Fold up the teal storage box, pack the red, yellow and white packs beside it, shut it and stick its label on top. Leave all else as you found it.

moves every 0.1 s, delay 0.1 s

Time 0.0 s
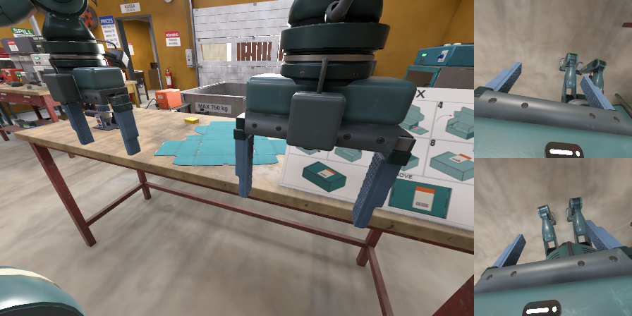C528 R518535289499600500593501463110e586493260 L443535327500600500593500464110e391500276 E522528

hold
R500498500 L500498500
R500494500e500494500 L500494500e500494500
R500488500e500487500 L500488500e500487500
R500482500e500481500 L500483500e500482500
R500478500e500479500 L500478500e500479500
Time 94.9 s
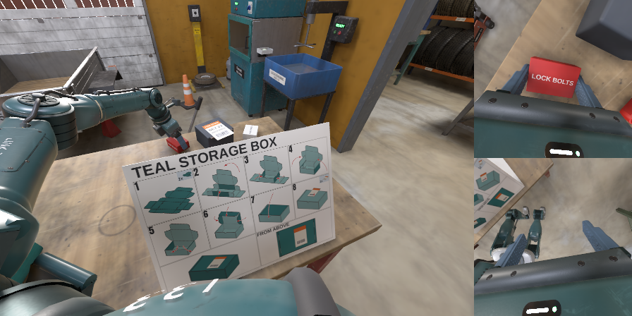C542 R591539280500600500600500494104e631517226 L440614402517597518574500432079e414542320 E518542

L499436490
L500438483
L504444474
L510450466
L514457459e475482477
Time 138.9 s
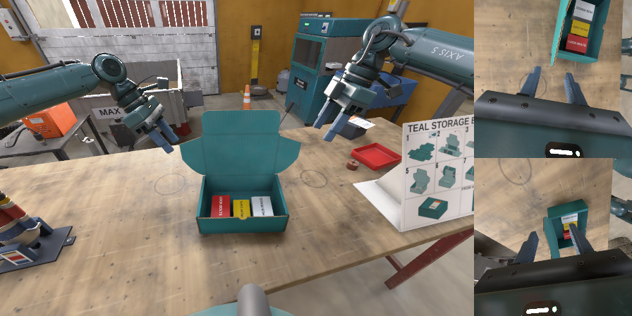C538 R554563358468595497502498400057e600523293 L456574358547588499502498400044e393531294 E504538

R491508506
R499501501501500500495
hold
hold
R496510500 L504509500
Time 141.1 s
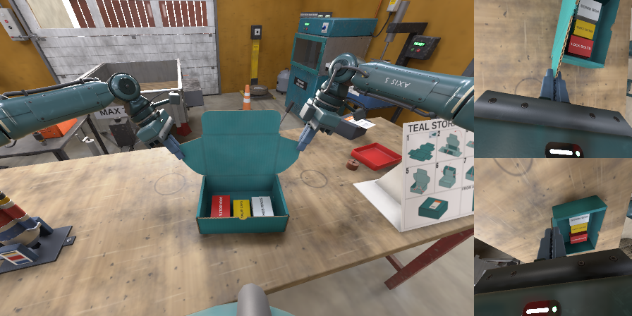C538 R547576359469595499498498400002e600527294 L461583357547588502508498400002e392535293 E504538

R498500486500527499500 L503500486500473501500
R495500483501533499500 L506500483500467501500e485491483
R493500483501536499500 L508500483500464500500e491486487
R490500483501537500500 L511501483500463500500e496487493
R488500484501538500500 L512501485501463500500
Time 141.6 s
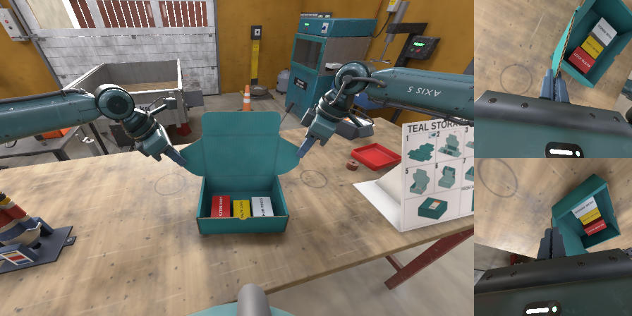C538 R544576352474595517446500416002e608522286 L464583350538588528559500419002e386530286 E504538

R486501486502538500500 L514501487501463500500
R485501487502537500500 L515502488502463499500
R485501490503536501500 L516502491502464499500
R486501492503534501500e482482506 L516502493502466499500
R487501495503530501500 L514502496502470499500e532490524
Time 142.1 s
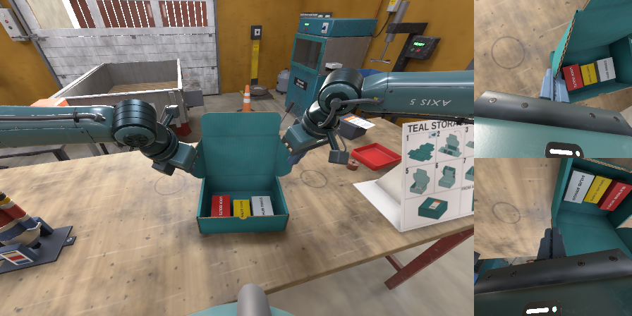C538 R537577345490594533405501467002e603513287 L472583343513586549596501473002e396525295 E504538

R489501496503525501500 L511503497503475499500e530492520
R493504494507517502500 L507505496506483499500
R497507490512511501500 L503508493511489499500
R499510487516506501500 L501511491515494500500
R501512487518503500500 L499513490518497501500
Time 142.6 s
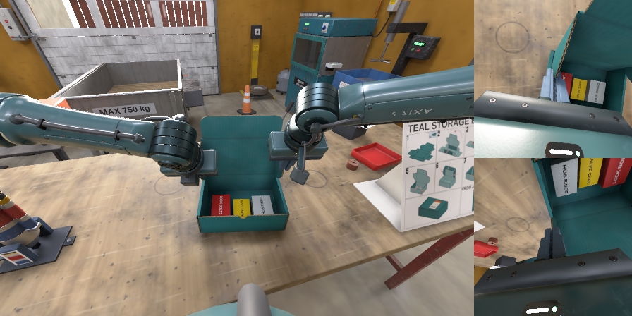C538 R532579341499588547400499500003e599510288 L477585340498579562600499505002e406525302 E504538

R502514487519500500500 L498514491519499501500
R502514487518500500500e501508504 L498515491518500501500
R501513489516500500500e497511507 L498514492516500501500e516515511
R501512492514499500500e495513509 L498513493514500501500
R501510495511499499500 L498510496511500501500
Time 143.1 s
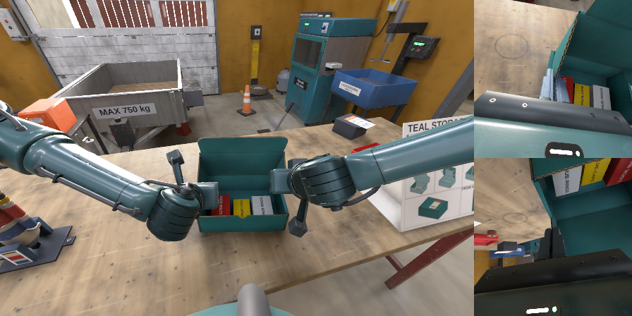C538 R533586335498568574400499498003e599515291 L477592336498554584600499503002e412532307 E504538

R501507496508499499516 L497508497508501502500
R501504498 L497505498
R501501499501500500500
hold
R500499499
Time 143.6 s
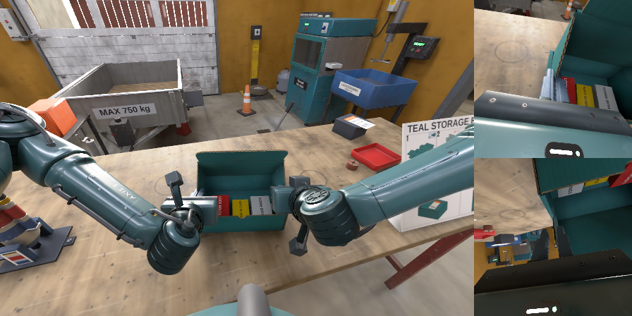C538 R533589333497560580400500496019e599518292 L477594335498545589600501502002e415536308 E504538

R498490490
R498479481499499499540
R504475484495491495540
R513477494490482489540e531470460
R516478502488476487540e533470452
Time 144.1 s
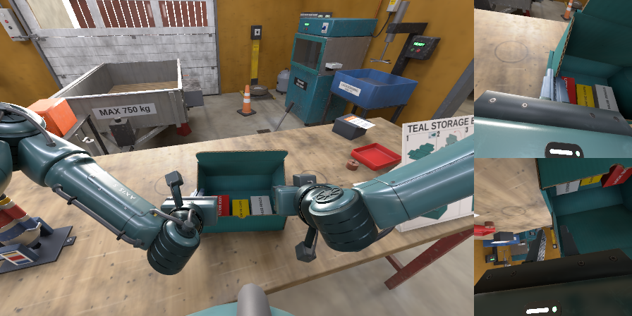C538 R534581328494564577401505488038e606510283 L477594335498545589600501502002e415536308 E504538

R515478505487474487538
R514478507487475488500
R513478508488476488500
R512479510488475487500e508499487
R511481510487474486500e504506500
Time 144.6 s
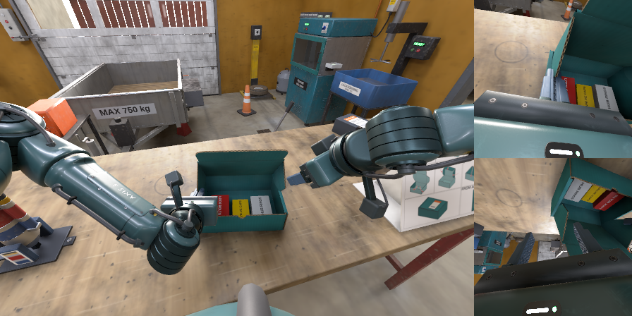C538 R542569331481582555419518444080e615501266 L476594335498545589600501502002e415536308 E504538

R507483512487474487500
R502484514487474487500
R498486517487474486500
R495488519487474486500
R492489521487474487500
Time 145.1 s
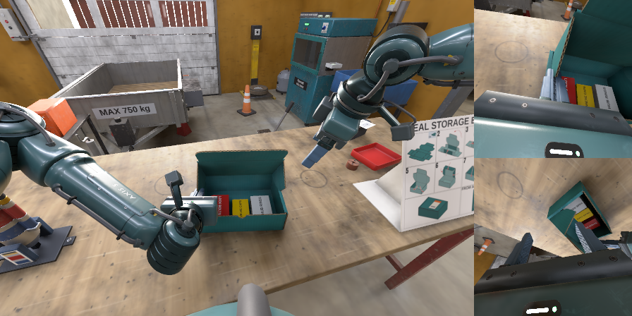C538 R544560338484596525459516410080e606501277 L476594335498545589600501502002e415535308 E504538

R490489521488475488500
R485490520489477488500
R478492518491480489500
R462498511495487493500
R448503503e454500517
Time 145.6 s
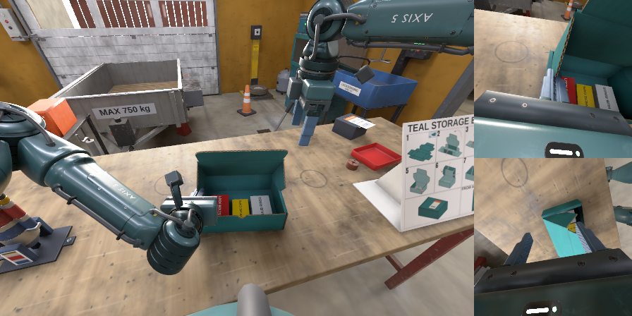C538 R535555348499600501501501400080e582502292 L476594334498545589600501502002e415535308 E504538

R440506499e454499512
R440506498
R459505498500500500500
R484502499
hold
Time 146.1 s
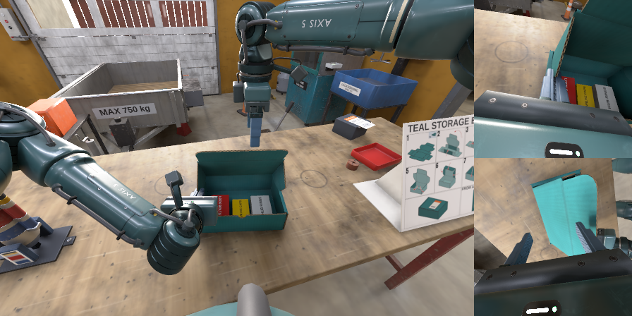C538 R509558347501600500503500400080e564503297 L477594335498545589600501502002e415535308 E504538

R501500500
hold
R499506495498500500500
R499515488495499500500
R499519485491499500500
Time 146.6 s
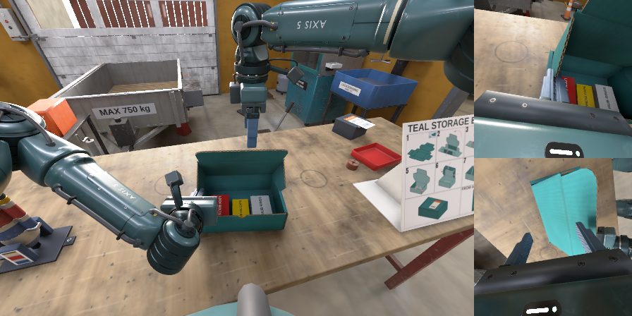C538 R509560346500600498503498400080e565504297 L476594335498545589600501502002e415535308 E504538

R499517486489500500500
R500518486488500500500
R500520484488500500500
R500522486489500499500
R500521490490500499494
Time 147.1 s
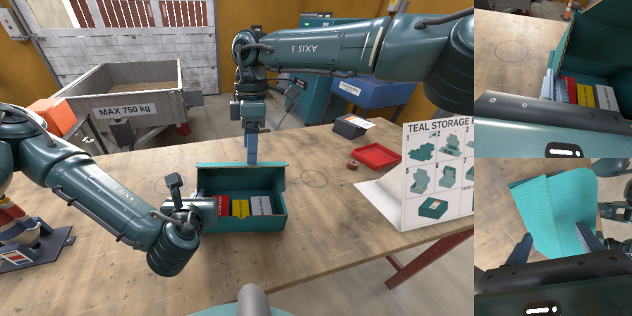C538 R509568339500598478503478402080e564511301 L477595334499545589600501501002e415536308 E504538

R500520493490499499500
R500518495489499500488
R500516500497500500500
R500512503509500500492
R501509503516500500500e515483493
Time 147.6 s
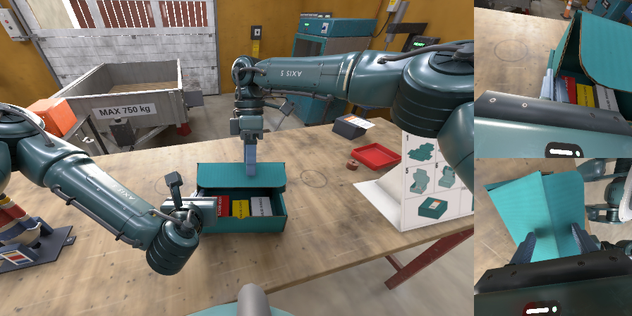C538 R509576336501594466503466406064e563516303 L476595334499546589600501501002e414536308 E504538

R501508504517500501492
R501507505516500501500
R501506504514500500493
R500505504512500500495
R500504504509499500497
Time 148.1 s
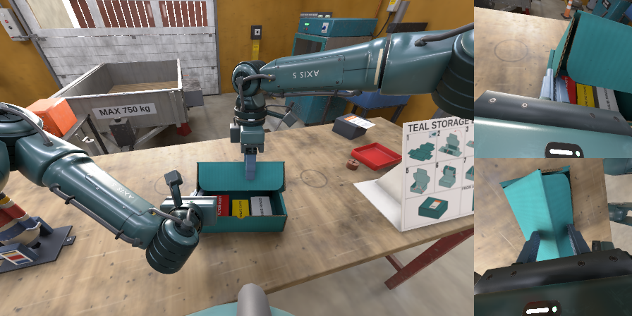C538 R509578338500600492503492400049e569509299 L476595334498546589600501501002e414535308 E504538

R500504503506499500500
R501503502503500500490
hold
R501502499500500500506
hold
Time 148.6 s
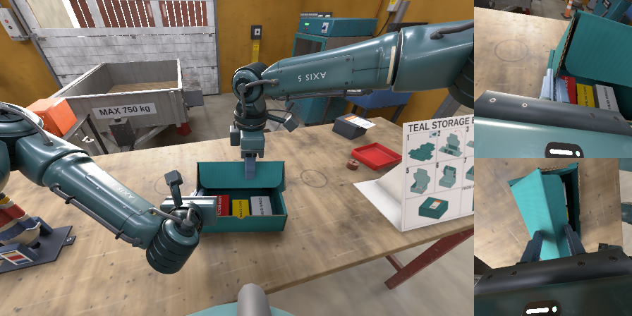C538 R509579339500600500503500400042e570507299 L476594334498546589600501502002e414535308 E504538

hold
hold
hold
L500500500501499500513
hold
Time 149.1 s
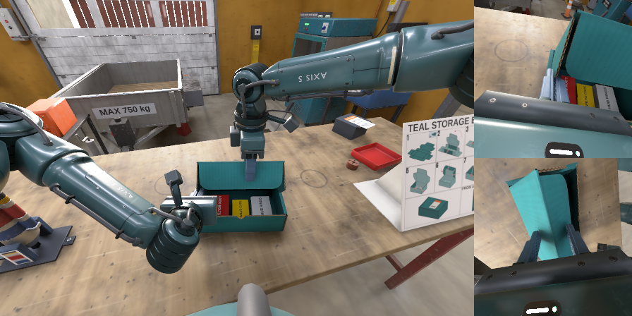C538 R509579338500600499503499400049e570507299 L476594335498546589600501502002e414535308 E504538

hold
hold
hold
L499499494
L499496487
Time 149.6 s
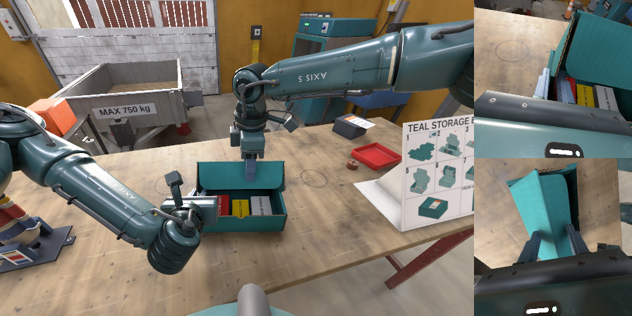C538 R509579338500600499503499400049e570507299 L476594334497545589600501503015e415536308 E504538

R500501501500501500500 L505493483
R499502500500502500500 L514491483
R499502499501502500500 L521488484e528500510
R499503498502501500500 L522486485499500500500e528498509
R500504497504500500500 L508489495492500500500e501492499
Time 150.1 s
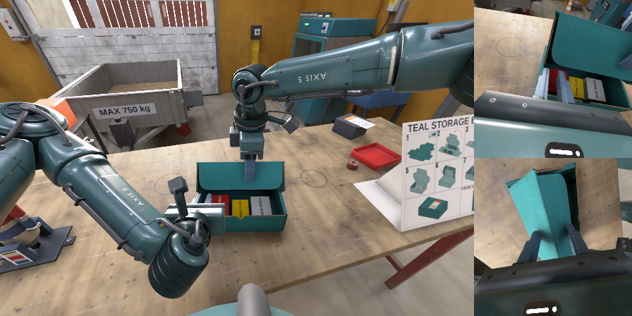C538 R509580338500600500501500400049e570507298 L484589325498546589600501502015e425537312 E504538

R500506496507500500497 L489494507483500500500e463485486
R500510495512500500500 L470495513479500499500e438479472
R500513492516500500497 L459493510477501499540
R500515491518500500500 L451491502477501499540
R500516491518500500497 L445490494477500500540
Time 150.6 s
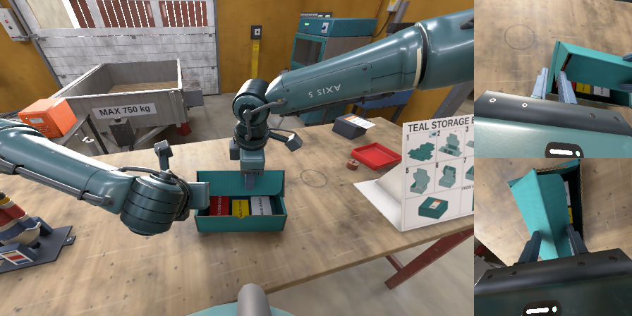C538 R509584335500597524501524403047e572501295 L468585328498575567600501502028e395528295 E504538

R501516493517499500500e487482491 L443490482477500500540
R501515493515499500500 L446489473477500500533
R501513495514500500500 L464493477484500499500
R500512496512500500500 L485498489
R501511497510500500500
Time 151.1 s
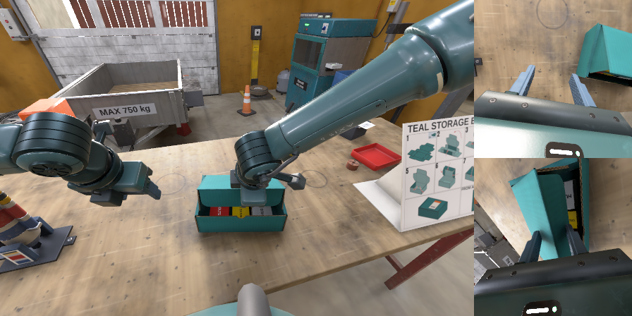C538 R509592331499587550501550413045e564494292 L447581319500591541600499501070e376530271 E504538

R501510497508500500511
R501509496501500500500
R501507493492500499523
R501506492486500499500e506502501
R500505491484500500513e508504502
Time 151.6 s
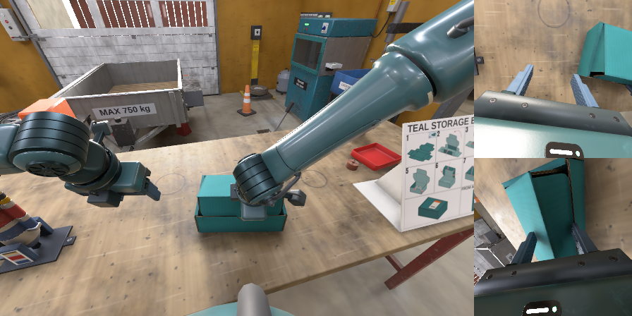C538 R509596328500588547502547412071e562495292 L447581319500591541600500502070e376530271 E504538

R500505491482501500500
R500503491480501500500
R500501492480500500500
R499499494482499500500
R499499497488500500500
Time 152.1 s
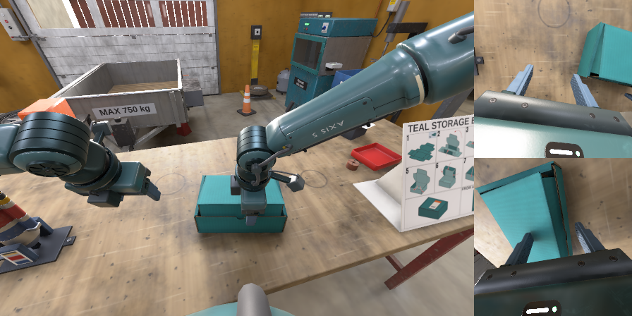C538 R509596324500598518501518402079e569502296 L447581319500591541600500502070e376530271 E504538

R499500498494500500500
hold
hold
R500502499
R500504498498500500500
R499506498497500500503
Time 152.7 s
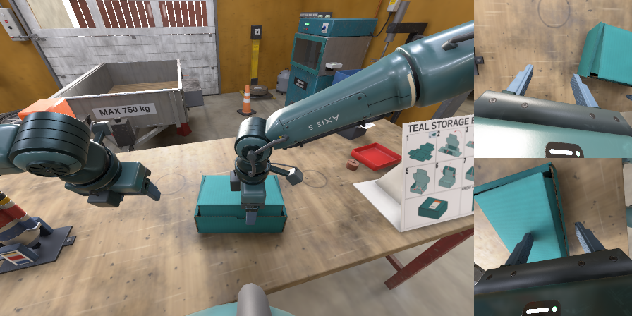C538 R509596324500599513501513401078e570503297 L447581319500591541600500502070e376530271 E504538

R499507498496500500500
R500507498
R500507499497500500500
R500507499497500500500
R500507499497500500500
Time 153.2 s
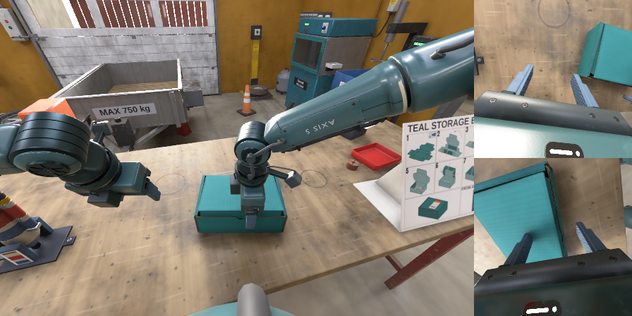C538 R509599323500600509501509400081e570506298 L447581319500591541600500502070e376530271 E504538

R500507499497500500500
R500507499497500500500
R500507498497500500500
R500507498497501500500
R500507498497501500500
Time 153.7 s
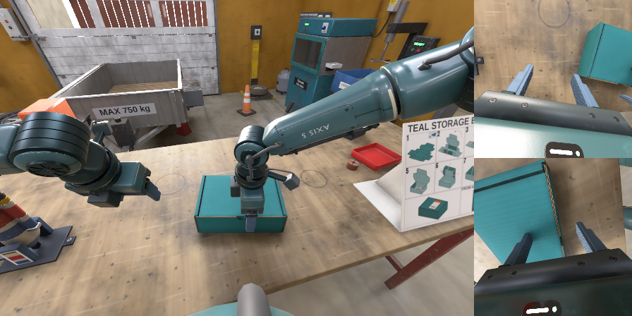C538 R509602323500600505501505400082e570509299 L447581319500591541600500502070e376530271 E504538

R500509498496500500500
R500500501500500500500
R500500500499500500500
hold
hold
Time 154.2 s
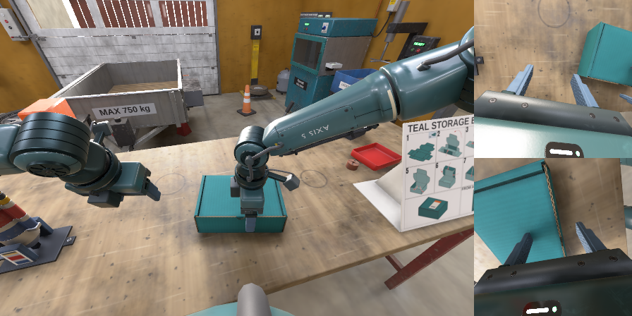C538 R509602323500600505500505400081e570509299 L447581319500591541600500502070e376530271 E504538

R500501499
hold
R500499499
R500483499498500500500
R501462499
R511454496499500500500
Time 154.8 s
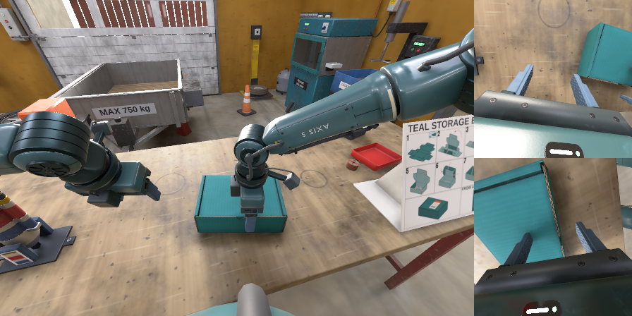C538 R509597323500600503500503400081e572506298 L447581319500591541600500502070e376530271 E504538

R524461491499500499460
R538474486499501499460
R545486483499501500460e542489477
R549493481498501500465e545493474
R550494481
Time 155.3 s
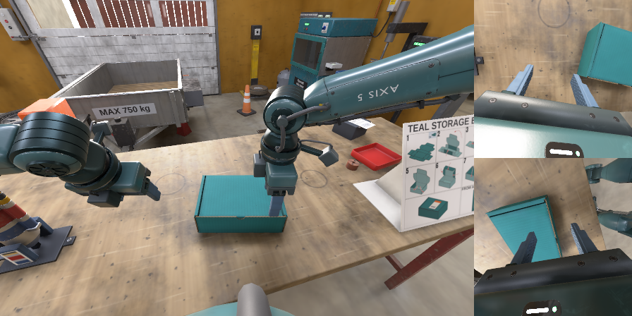C538 R526582317500600502499502400056e592499286 L447581319500591541600500502070e376530271 E504538

R550494481
R550493481499501500500
R549493481e546516464
R549493481498501499500e545523463
R549494482e544531461
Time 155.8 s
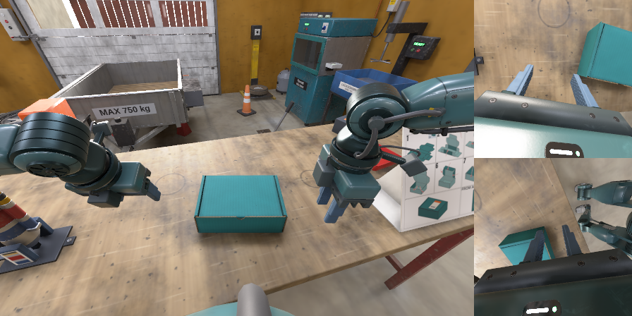C538 R552579306499600500498500400034e617505268 L447581319500591541600500502070e376530271 E504538

R548494482e538533459
R534496487
R514498495
R502500500499500499500
R500500501
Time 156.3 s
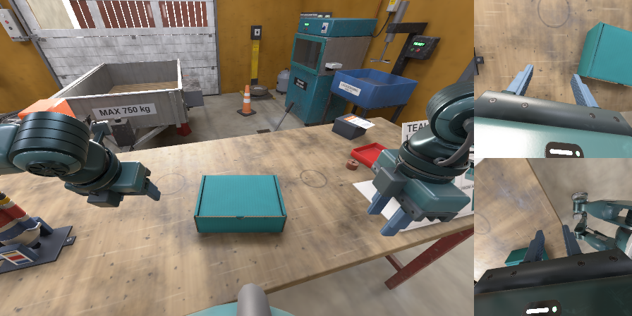C538 R568577300500600499498499400034e628515255 L447581319500591541600500502070e376530271 E504538

hold
E486501
E459502
E425504
E397505
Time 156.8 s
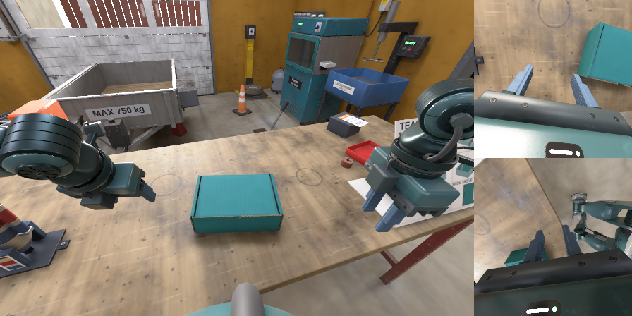C538 R562577306500600499506499400034e625514266 L439581314496591541599500510070e373530260 E499538

E382506
E387506
E410505
E444503
hold
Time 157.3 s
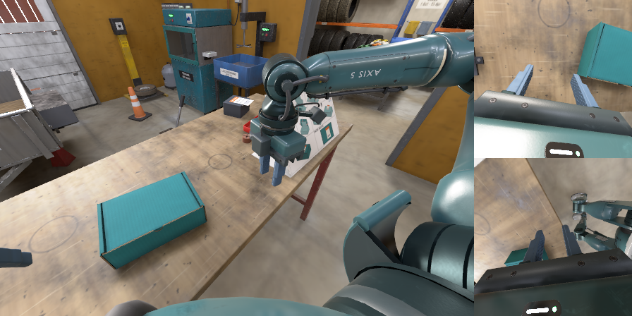C540 R513576326501600499557499418034e586514325 L404580269475591533579500561070e375529188 E467540

hold
hold
hold
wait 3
B500499500
B500498501
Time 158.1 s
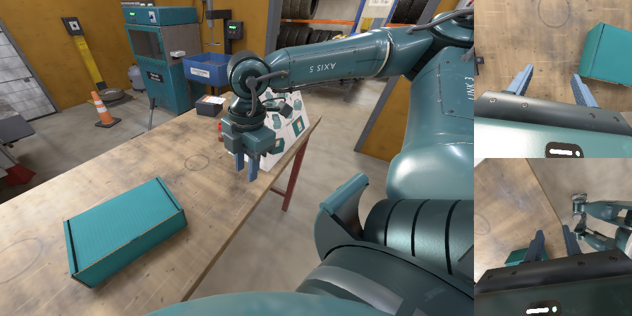C540 R507576327501600499562499422034e580514330 L401580263473591531576500566070e378529181 E464540

B500496501
B500495502
B499493502
B499492503
R500500500 B499490503
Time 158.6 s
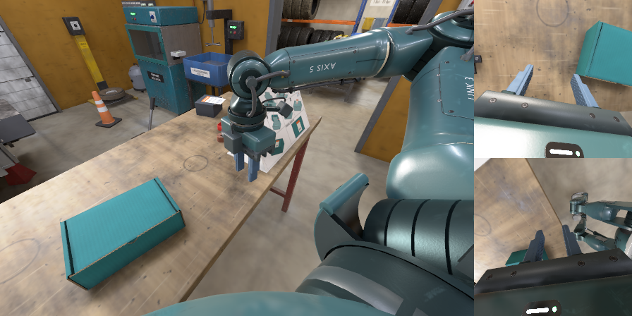C540 R507576327501600499562499422034e580514330 L401580263473591531576500566070e378529181 E464540

B499489503
B499487504
B499486505
B499484505
B499483505
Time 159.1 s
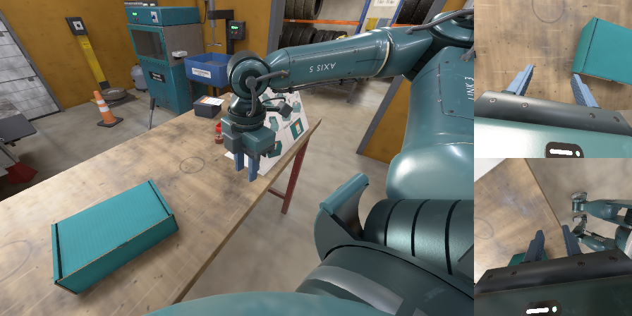C540 R507576327501600499562499422034e580514330 L401580263473591531576500566070e378529181 E464540

B499481506
B499480506
B499479506
B499478507
B498476508
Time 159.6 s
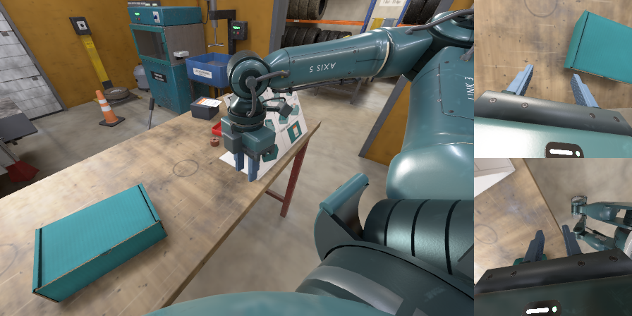C540 R507576327501600499562499422034e580514330 L401580263473591531576500566070e378529181 E464540

B498475508
B498474508
B498473508
B498472509
B498470509
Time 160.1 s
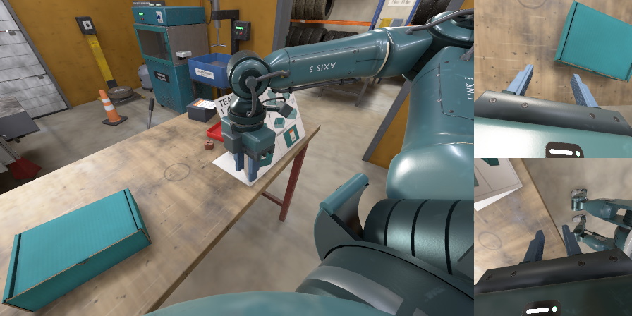C540 R507576327501600499562499422034e580514330 L401580263473591531576500566070e378529181 E464540

B498469510
B498468510
B498467510
B498467510
B498466511
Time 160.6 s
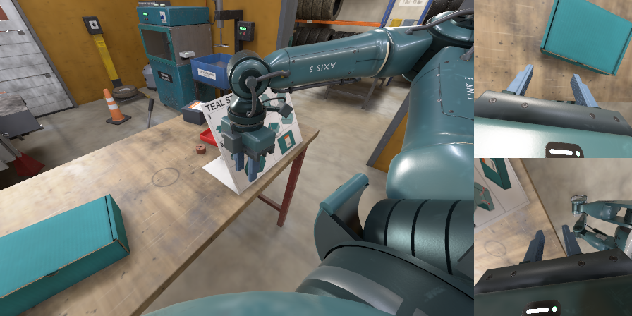C540 R507576327501600499562499422034e580514330 L401580263473591531576500566070e378529181 E464540

B498464511
B498464511
B498463512
B498463512
B498461512
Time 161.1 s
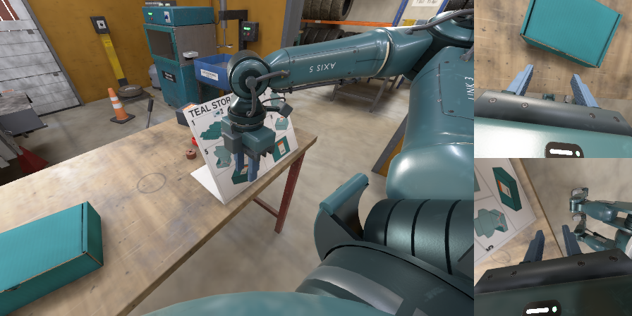C540 R507576327501600499562499422034e580514330 L401580263473591531576500566070e378529181 E464540

B498461512
B497460513
B497460513
B497459513
B498459512
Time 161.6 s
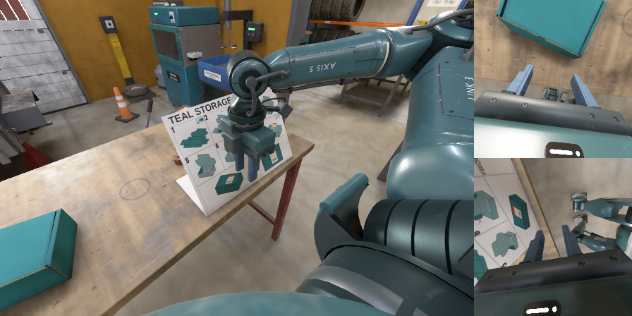C540 R507576327501600499562499422034e580514330 L401580263473591531576500566070e378529181 E464540

B498459512
B498458513
B497458514
B497458514
B497458513
